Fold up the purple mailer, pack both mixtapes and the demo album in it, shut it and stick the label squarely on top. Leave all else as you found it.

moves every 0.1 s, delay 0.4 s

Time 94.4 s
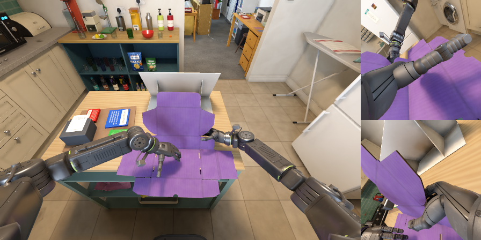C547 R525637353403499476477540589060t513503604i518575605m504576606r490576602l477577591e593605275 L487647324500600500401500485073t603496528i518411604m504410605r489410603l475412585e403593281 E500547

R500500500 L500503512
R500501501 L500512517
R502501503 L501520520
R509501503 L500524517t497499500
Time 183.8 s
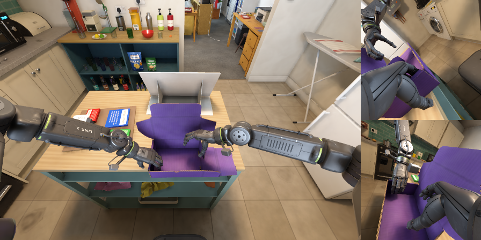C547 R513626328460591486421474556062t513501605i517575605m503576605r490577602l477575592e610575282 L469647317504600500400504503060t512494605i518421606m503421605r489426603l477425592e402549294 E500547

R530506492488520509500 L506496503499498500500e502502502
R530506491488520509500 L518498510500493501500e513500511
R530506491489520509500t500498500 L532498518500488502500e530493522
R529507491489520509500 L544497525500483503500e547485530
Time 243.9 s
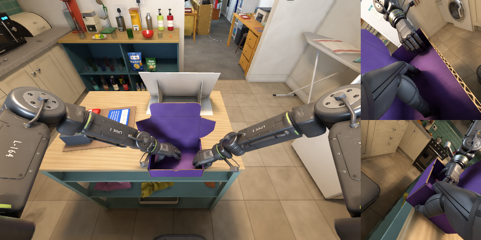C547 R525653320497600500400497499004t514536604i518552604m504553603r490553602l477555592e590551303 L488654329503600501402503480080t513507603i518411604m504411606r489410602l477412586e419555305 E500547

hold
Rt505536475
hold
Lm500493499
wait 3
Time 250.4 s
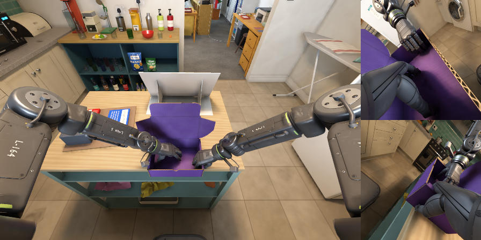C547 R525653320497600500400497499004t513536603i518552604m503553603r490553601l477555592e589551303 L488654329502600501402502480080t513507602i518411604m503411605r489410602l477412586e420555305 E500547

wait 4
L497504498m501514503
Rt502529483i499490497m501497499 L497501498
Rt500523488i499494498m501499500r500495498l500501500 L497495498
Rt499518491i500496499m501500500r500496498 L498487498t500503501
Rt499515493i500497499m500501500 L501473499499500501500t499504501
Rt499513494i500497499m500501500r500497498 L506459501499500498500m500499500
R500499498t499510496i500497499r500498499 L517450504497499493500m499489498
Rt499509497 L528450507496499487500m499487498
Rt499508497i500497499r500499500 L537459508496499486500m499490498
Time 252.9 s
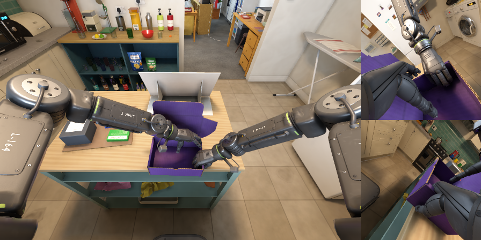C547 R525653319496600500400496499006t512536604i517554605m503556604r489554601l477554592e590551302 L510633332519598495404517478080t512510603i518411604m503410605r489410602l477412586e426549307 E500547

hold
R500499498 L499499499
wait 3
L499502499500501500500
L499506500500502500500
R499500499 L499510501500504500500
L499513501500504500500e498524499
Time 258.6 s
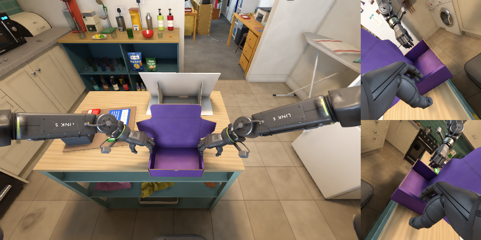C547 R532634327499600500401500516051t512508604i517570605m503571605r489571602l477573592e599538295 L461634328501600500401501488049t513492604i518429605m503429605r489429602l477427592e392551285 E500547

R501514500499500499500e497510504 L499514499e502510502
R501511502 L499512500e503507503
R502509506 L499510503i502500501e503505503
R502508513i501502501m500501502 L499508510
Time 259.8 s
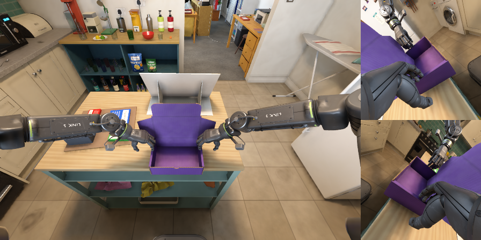C547 R531637336498600501401498512050t512508604i518572606m505568603r489571602l477573592e598546300 L461637335503600500401503485050t513492604i520427605m504431604r489429602l477427592e393557289 E500547

R547457493490514502500m500498498e536493468 L458457494490487498500i500500499m500500499
R548466492489514502500m501497498e533498468 L451463492489486498500m500501499
R541475494490512502500e524500475 L455470494489487497500i501498500
R527486497493508501500 L468481497492491498500m500501500
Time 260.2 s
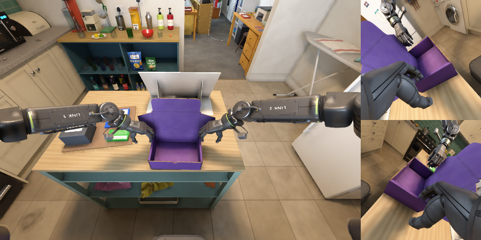C547 R535629341498600497401498516052t512508604i517571606m503574608r489571602l477573592e600546295 L458630340501600497402501483050t513492604i517431606m503428606r489429602l477427592e395555287 E500547

L482490499495495499500
hold
R501499499499500500500
hold
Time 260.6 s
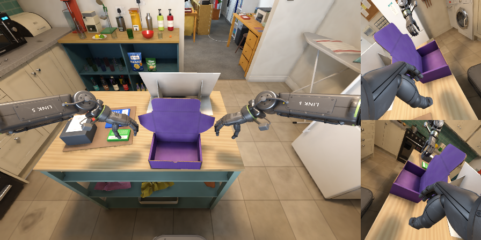C547 R549618340494599486405499531051t512508604i517571606m503571606r489571602l477573592e611544286 L444618340505599487405501468050t513492604i518430605m503429605r489429602l477427592e387550280 E500547

hold
hold
L500500499
R503499497 Lt500506500i500494500m500494500r500494500l500495499
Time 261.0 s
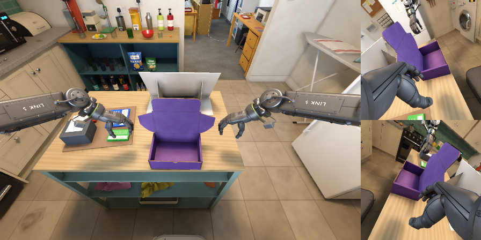C547 R552617340494598484406499533051t512508604i517571606m503571606r489571602l477573592e613544284 L441617339506598484406500465050t513492604i518429606m503429605r489429602l477427592e386549277 E500547

R509498494 Lt500512500i500489500m500489500r500488500l500491497
R522496489e514506483 Lt500514500i500488500m500486500r500487500l500490496
R538494482e522508471 Li500491500r500490499l500492497
R544493479 Lm500495500
R538494481
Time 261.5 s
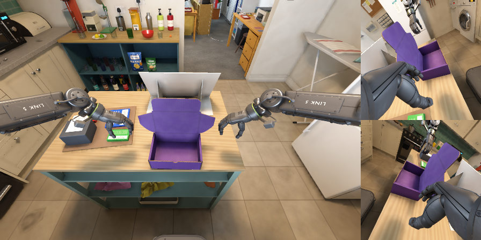C547 R552617339494598484406499533051t512508604i517571606m503571606r489571602l477573592e613544284 L441617339506598484406500465055t513494605i518427606m503427605r489426603l477425591e386549277 E500547

R525496487
R512498493
hold
hold
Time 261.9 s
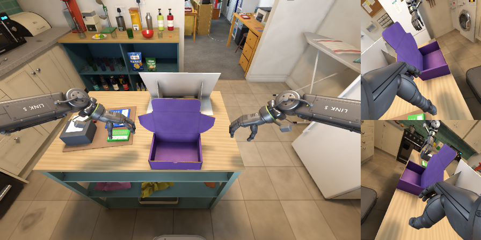C547 R561616335493599484406499533051t512508604i517571606m503571606r489571602l477573592e619546275 L441617339506598484406500465079t512506604i518415606m503415605r489415602l477416588e386549277 E500547

hold
hold
hold
hold
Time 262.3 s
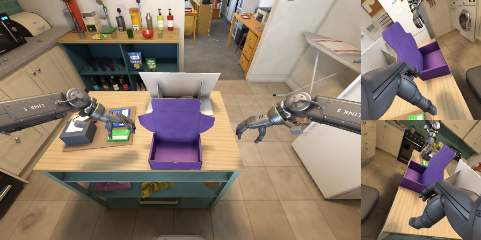C547 R568615332493598484406499533051t512508604i517571606m503571606r489571602l477573592e622547271 L441617339506598484406500465079t512507604i518415606m503415605r489414602l476415587e386549277 E500547

hold
R497498500502500503500
R493496502504501507500
R488493505507502512500
R484489509511504517500
R483485514515506522500
R486480519519510525500
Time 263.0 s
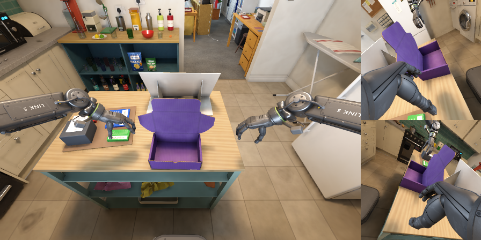C547 R568615333493598484406499533051t512508604i517571606m503571606r489571602l477573592e622547271 L441617339506598484406500465079t512507604i518415606m503415605r489414602l476415587e386549277 E500547

R494476525522516525500e508514484
R506474531524523523500
R522475534524529519500
R541479535522536513500
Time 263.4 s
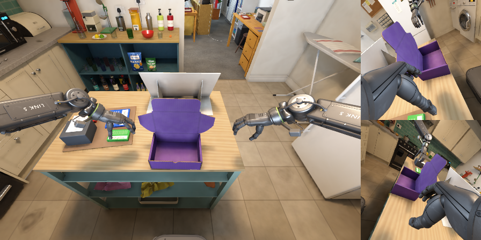C547 R562612336476597495409479535051t512508604i517571606m503571606r489571602l477573592e623550268 L441617339506598484406500465079t512507604i518415606m503415605r489414602l476415587e386549277 E500547

R560487531517541506500
R576498522510544498500
R586510508501543490500
R590521492491540485500
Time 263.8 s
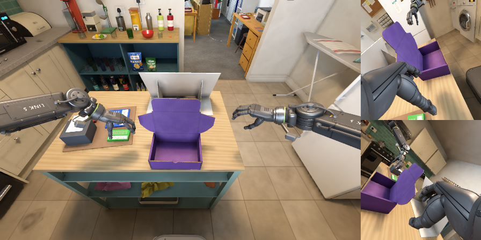C547 R561603347453584526427447543051t512508604i517571606m503571606r489571602l477573592e626555262 L441617339506598484406500465079t512507604i518415606m503415605r489414602l476415587e386549277 E500547

R586529474482533481500
R577532459474525481500
R562531446468515483500e504485469
R546525439466505487500
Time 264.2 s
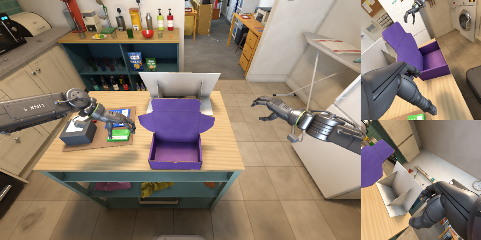C547 R580600356467577555451436560051t512508604i517571606m503571606r489571602l477573592e629558251 L441617339506598484406500465079t512507604i518415606m503415605r489414602l476415587e385549277 E500547

R531513442469497491500
R519502448474491496500
R509494456478487500500
R500487464483484503500
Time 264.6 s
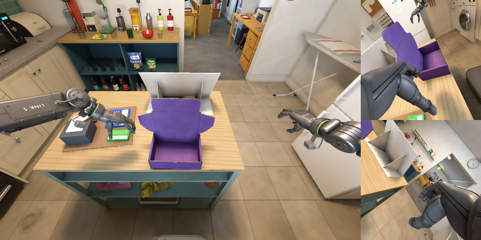C547 R612612346506591540468464588051t512508604i517571606m503571606r489571602l477573592e631554240 L441617339506598484406500465079t512507604i518415606m503415605r489414602l476415587e385549277 E500547

R494483471488483505500
R490480478492483506500
R489480483495484506500e495453509 Le501500500
R488482488497486506500e494450513
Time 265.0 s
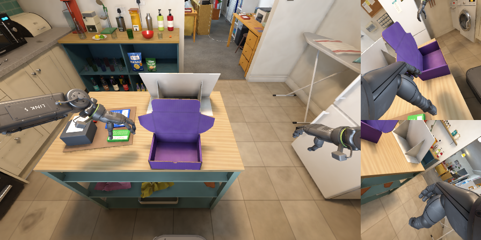C547 R621615328512599511461495592051t512508604i517571606m503571606r489571602l477573592e631551232 L441618339506598484406500465079t512507604i518415606m503415605r489414602l476415587e386550278 E500547

R488484492498487505500e494451515
R486485497499488505500e495465516
R488489500e497481512
hold
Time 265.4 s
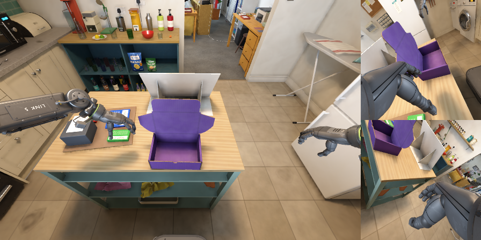C547 R619610319506600501445502584051t512508604i517571606m503571606r489571602l477573592e631548228 L441618339506598484406500465079t512507604i518415606m503415605r489414602l476415587e386550278 E500547

hold
hold
hold
hold
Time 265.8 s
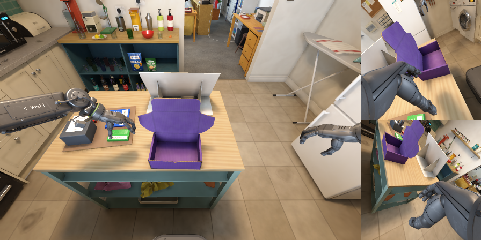C547 R616605318501600500436501577051t512508604i517571606m503571606r489571602l477573592e629535232 L441617339506598484406500465079t512507604i518415606m503415605r489414602l476415587e386549278 E500547

B501503500
R499499499 B503511500
B507524500
B511537500
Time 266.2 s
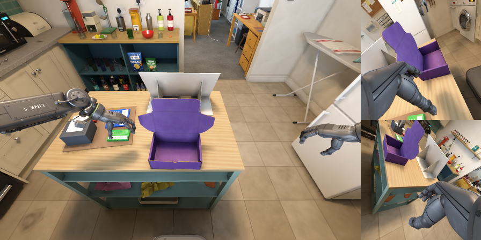C547 R615605317500600500435500576051t512508604i517571606m503571606r489571602l477573592e629535232 L441617339506598484406500465079t512507604i518415606m503415605r489414602l476415587e385549278 E500547

B514548500
B517557500
B518562500
B518562500
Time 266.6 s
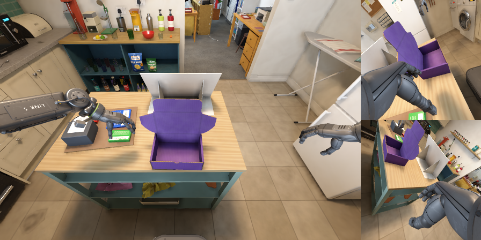C547 R614605318499600500435499576051t512508604i517571606m503571606r489571602l477573592e627535233 L440617339506599484406500465079t512507604i518415606m503415605r489414602l476415587e383550278 E500547

B517559500
B516553500
B514545500
B510533500
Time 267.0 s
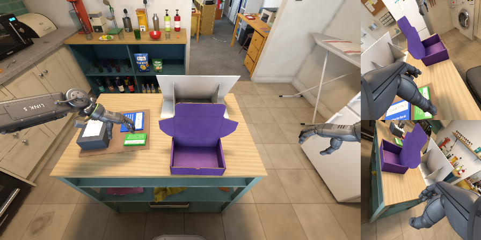C547 R614605318500600500435500576051t512508604i517571606m503571606r489571602l477573592e625535233 L440617339506598484406500465079t512507604i518415606m503415605r489414602l476415587e382550279 E500547

B506520500
hold
hold
hold
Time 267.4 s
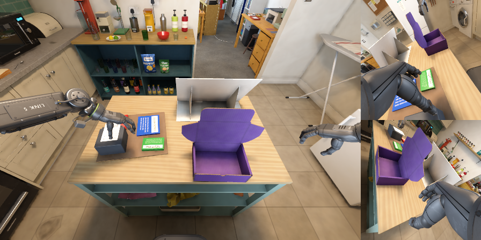C547 R615604317500600500435500576051t512508604i517571606m503571606r489571602l477573592e630535232 L441618339507598484406501465079t512507604i518415606m503415605r489414602l476415587e387549277 E500547

hold
hold
hold
hold
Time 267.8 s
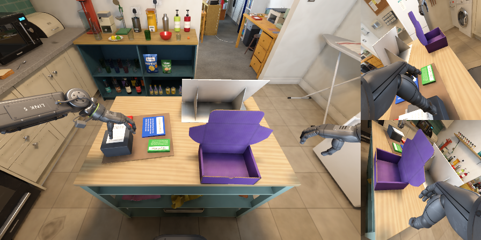C547 R616605317500600500435500576051t512508604i517571606m503571606r489571602l477573592e630535232 L441617339506598484406500465079t512507604i518415606m503415605r489414602l476415587e386549277 E500547

hold
hold
L501499499
L505498502502499498500
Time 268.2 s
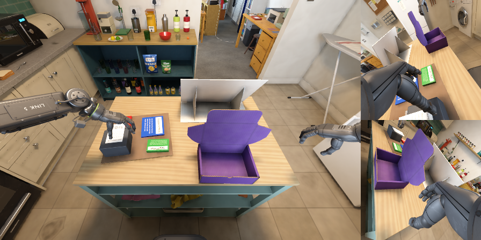C547 R615605317500600500435500576051t512508604i517571606m503571606r489571602l477573592e629535232 L441617339506598484406500465079t512507604i518415606m503415605r489414602l476415587e386549278 E500547

L515494507504498493500
L530489514508495488500e505502507
L545482521511492482500e507500509
L556475529514487478500e510501513
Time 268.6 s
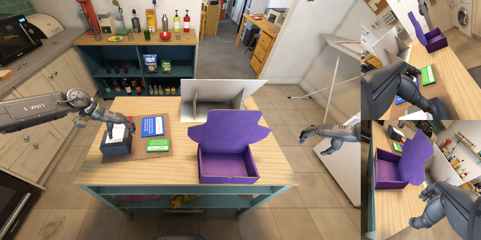C547 R615605317500600500435500576051t512508604i517571606m503571606r489571602l477573592e629535232 L441617339506598484406500465079t512507604i518415606m503415605r489414602l476415587e385549278 E500547

L561469535516481474500e511505514
L561465539515475473500e512506514
L555465541513469474500e513507517
L545471540509464478500
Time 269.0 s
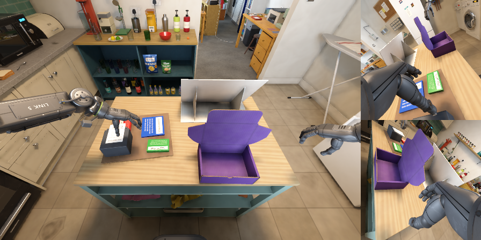C547 R615605317500600500435500576051t512508604i517571606m503571606r489571602l477573592e629535232 L449615344518598491409513462079t512507604i518415606m503415605r489414602l476415587e387550279 E500547

Re500500502 L533481536503459483500e517510518
L521496528496457490500e518510518
L510512516489457498500e518511517
L501527501483460505500e518512516
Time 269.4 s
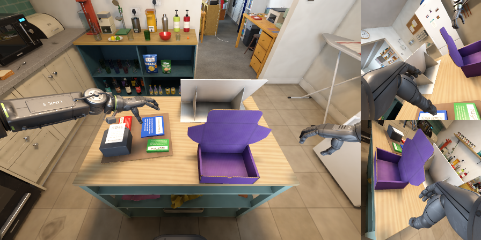C547 R615605317500600500435500576051t512508604i517571606m503571606r489571602l477573592e629535232 L470604357544589515428544446079t513507604i518415606m503415605r489414602l476415587e391551284 E500547

L496536485478464511500e518511515
L492540472474470516500e518511514
L491539462473477519500e518510513
L490535457474483520500e515506511
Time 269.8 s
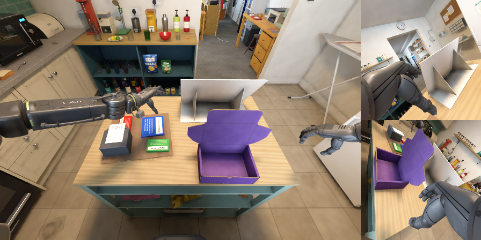C547 R615605317500600500435500576051t512508604i517571606m503571606r489571602l477573592e629535232 L479599368547582534463553424079t513507604i518415606m503415605r489414602l477415587e396553290 E500547

L491527458477488518500e513506509
L492519465482492515500
L494512475487496510500
hold
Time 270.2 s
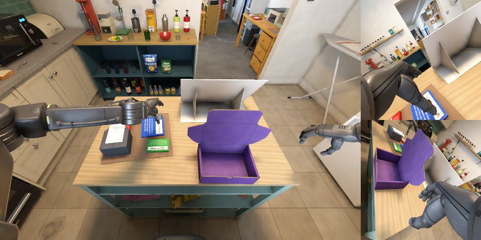C547 R615605317500600500435500576051t512508604i517571606m503571606r489571602l477573592e629535232 L477613362521595524495525403079t513507604i518415606m503415605r489414602l477415587e402557295 E500547

hold
L498500497499500501500
hold
hold
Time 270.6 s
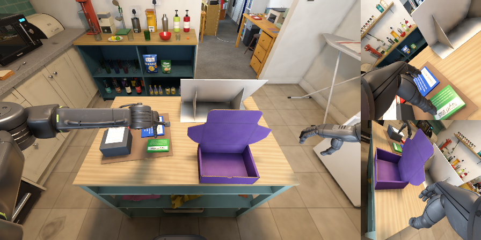C547 R615605317500600500435500576051t512508604i517571606m503571606r489571602l477573592e629535232 L474620350502600503504503400079t513507604i518415606m503415605r489414602l477415587e405558297 E500547

hold
hold
hold
hold
L498499499
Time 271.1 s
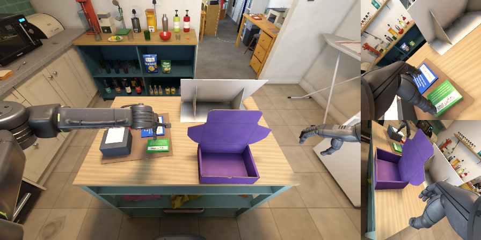C547 R615605317500600500435500576051t512508604i517571606m503571606r489571602l477573592e629535232 L474621348500600500504500400079t513507604i518415606m503415605r489414602l477415587e405558297 E500547

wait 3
L499500499
R499503499e501507500 L499504499e501505501
R499511499e501515500 L499511499e501513501
R499521499e501523501 L499521499e501521501
R499528499e501528502 L499529499e501528501
R499531499e501530502 L499531499e502530501
R499529499e501529501 L499529499e501529501
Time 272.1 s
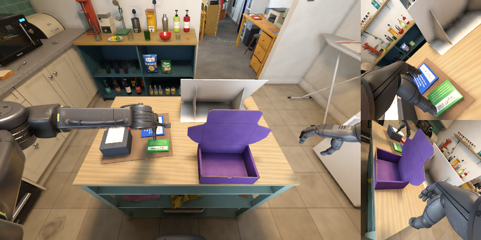C547 R615605317500600500435500576051t512508604i517571606m503571606r489571602l477573592e629535232 L473621348500600500504500400079t513507604i518415606m503415605r489414602l477415587e405558297 E500547

R499526499e500527501 L499526499e501527501
R499524498e500527501 L499525499e501527501
R499521498e500526500 L499522499e500525501
R499515499e500521499 L499515499e500519500
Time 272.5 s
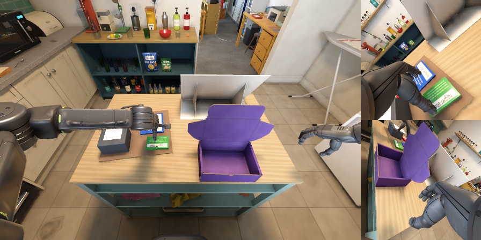C547 R615606317500600500435500576051t512508604i517571606m503571606r489571602l477573592e629536232 L473623348500600500504500400079t513507604i518415606m503415605r489414602l477415587e405559297 E500547

R499507499
hold
L499500499
hold
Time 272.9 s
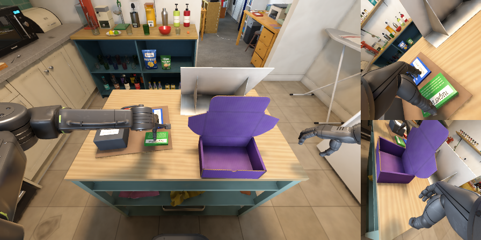C547 R615606317500600500435500576051t512508604i517571606m503571606r489571602l477573592e629536232 L473622348500600500504500400079t513507604i518415606m503415605r489414602l477415587e405559297 E500547

hold
L499503499t500504499i500496499m500496500r500496500l500497499
L499506499
L499513499500499500500i500496499m500496500
L499519498
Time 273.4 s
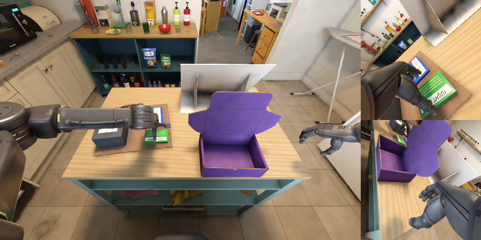C547 R615605317500600500435500576051t512508604i517571606m503571606r489571602l477573592e629535232 L473621348500600500504500400079t513507604i518415606m503415605r489414602l477415587e405559297 E500547

L499524498500498500500
L499524499
L499521499
L499516499500499500500
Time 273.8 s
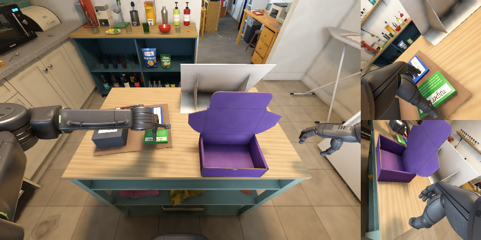C547 R615605317500600500435500576051t512508604i517571606m503571606r489571602l477573592e629535232 L473623348500600500504500400080t513510603i518412605m503411605r489410602l477414587e405560297 E500547

hold
hold
L499501499
hold
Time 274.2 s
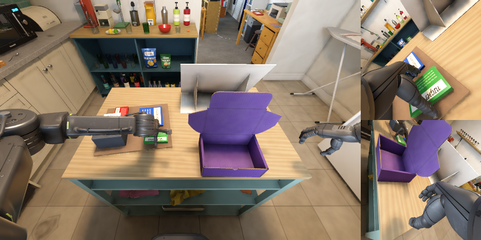C547 R615605317500600500435500576051t512508604i517571606m503571606r489571602l477573592e629535232 L473631348500600500506500400080t512510603i518411604m503410605r489410602l477414587e407564297 E500547

hold
hold
Lt500498501i500505501m500503500r500504500l500503502
Lt500492501i500511501m500508500r500510500l500507504
Lt500489501i500514501m500512500r500513500l500509504
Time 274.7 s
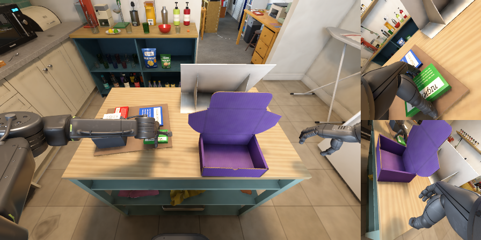C547 R615605317500600500435500576051t512508604i517571606m503571606r489571602l477573592e629535232 L473633348500600500506500400080t512510603i518411604m503410605r489410602l477414587e407566297 E500547

Lt500488501i500505500m500512500r500506500l500504502
Lt500495501i500499500m500505500r500506500l500503501
Lt500503500i500502500m500499500r500502500l500502501
Lt499499501i499506501m500502500r500504501l500502501
Lt500488502i499510501m500504500
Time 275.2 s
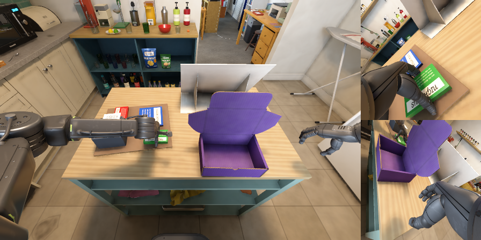C547 R615605317500600500435500576051t512508604i517571606m503571606r489571602l477573592e629535232 L473633348500600500507500400074t512506604i518421605m503417605r489419602l477421590e407566297 E500547

Lt501477502i499513500m500507499r500504500l500501500
Lt501479502r500503500l500502500
Li500513500m500506500
Li500514500m500506500r501504500
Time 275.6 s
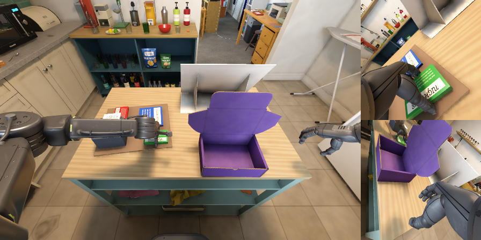C547 R615605317500600500435500576051t512508604i517571606m503571606r489571602l477573592e629535232 L473633348500600500506500400070t512505605i518423606m503422605r489423602l477424591e407566297 E500547

Lt499483502
Li500513500
hold
hold
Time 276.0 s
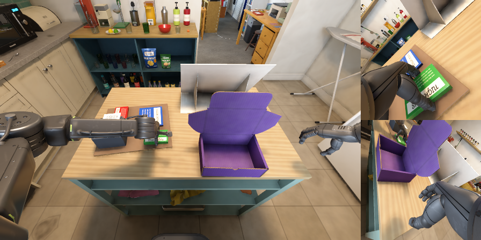C547 R615605317500600500435500576051t512508604i517571606m503571606r489571602l477573592e629535232 L473633348500600500506500400065t513501606i517424606m503423605r489423602l477426591e407566297 E500547

L499498499
L499493499
L499485499e498490501
L500470499e496482501
L500456498500501500500e494475500
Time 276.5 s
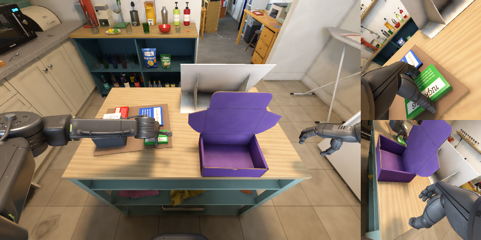C547 R615605317500600500435500576051t512508604i517571606m503571606r489571602l477573592e629535232 L473633348500600500507500400067t513503605i518424606m503423605r490423602l477426591e407566297 E500547

L503449494500505500500e492472498
L507450490500510500500
L511457484500516500500
L515466480500521500500
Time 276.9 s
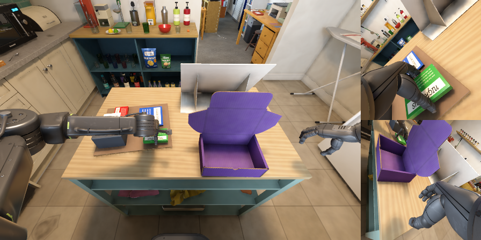C547 R615605317500600500435500576051t512508604i517571606m503571606r489571602l477573592e629535232 L473629348500600500507500400067t513503605i518424606m503423605r490423602l477426591e407563297 E500547

L517478477500524500500
L517488476500525500500
L518495476499525500500t500481502r499503500l500501500
L518498476499525499500
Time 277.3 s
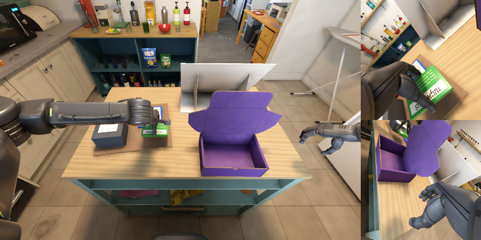C547 R615605317500600500435500576051t512508604i517571606m503571606r489571602l477573592e629535232 L475613346500600500497500400065t512502606i518425606m503424605r490425602l477426591e404554297 E500547

L518499476499525499500e497496498
L517499475500525499500
L517500475500524500500
L517499476500524500500
